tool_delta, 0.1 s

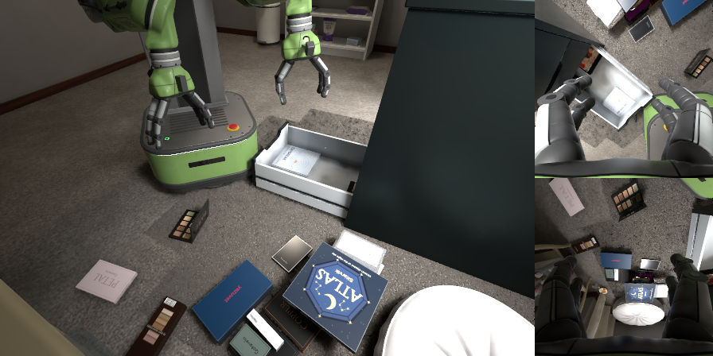R -216 334 541, 2 99 -16, 65 11 75, 126, tips 18 -74 147, 18 74 147, -18 74 147, -18 -74 147. L 90 298 664, 11 99 -12, -98 9 -16, 94, tips 18 57 147, 18 -53 147, -18 -53 147, -18 53 147. Camera 783, -1 67 74, 100 2 0

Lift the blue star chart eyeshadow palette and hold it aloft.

R477483508507492469500i500500500 L527491517509510510484t500493500i500511500m500511500r500489500
